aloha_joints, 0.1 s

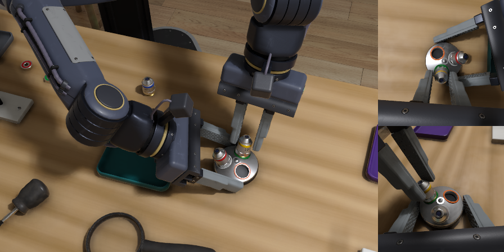R joints -1 81 12 28 24 56 96, 750 30 816, 26 78 -57, 95 -32 0, 69. L joints -15 74 -24 25 18 71 145, 734 60 847, 21 -27 -94, -63 -77 8, 25. Torso joints 421. Camera 1092 -118 1418, -58 14 -80, 31 95 -5
[-0.256, 1.293, -0.419, 0.440, 0.313, 1.236, 2.531, 0.23, -0.024, 1.414, 0.218, 0.485, 0.414, 0.970, 1.677, 0.63, 0.421]

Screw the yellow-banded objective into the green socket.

[-0.259, 1.284, -0.421, 0.459, 0.318, 1.223, 2.571, 0.09, -0.023, 1.413, 0.218, 0.486, 0.415, 0.970, 1.677, 0.51, 0.421]
